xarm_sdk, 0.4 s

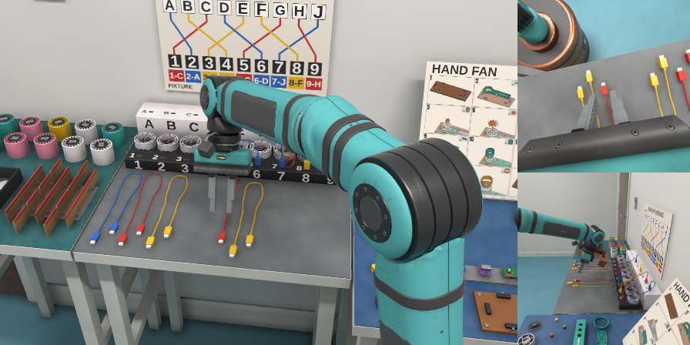R 693 23 875, -32 24 -92, 59 81 0, 24. Base. Camera -111 387 1607, 70 -39 -59, -49 -87 0
arm.set_servo_cartesian([692.8, 23.1, 874.8, 179.9, -23.4, 143.8])
arm.set_gripper_position(183)
base.move(0.0, 0.0, 0.0)

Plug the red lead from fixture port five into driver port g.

arm.set_servo_cartesian([684.3, 27.7, 847.1, 180.0, -28.0, 143.8])
base.move(-0.1, 0.0, 0.0)
